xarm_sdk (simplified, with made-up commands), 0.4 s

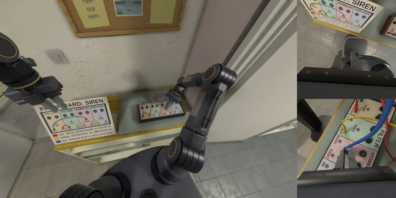R 408 -348 85, -18 55 -82, 95 31 0, 9. L 374 205 430, 0 0 -100, 0 -100 0, 22. Base. Camera 42 -30 746, 58 -24 -77, -39 -92 0
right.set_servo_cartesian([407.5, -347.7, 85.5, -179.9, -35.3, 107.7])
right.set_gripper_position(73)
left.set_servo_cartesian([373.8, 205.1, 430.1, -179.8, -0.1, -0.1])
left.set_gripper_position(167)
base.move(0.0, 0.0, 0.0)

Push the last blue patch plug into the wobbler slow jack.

right.set_servo_cartesian([405.8, -347.4, 67.9, -179.5, -34.3, 107.5])
right.set_gripper_position(4)
left.set_servo_cartesian([373.7, 205.5, 430.2, -179.8, -0.1, -0.1])
base.move(-0.1, -0.1, 0.0)
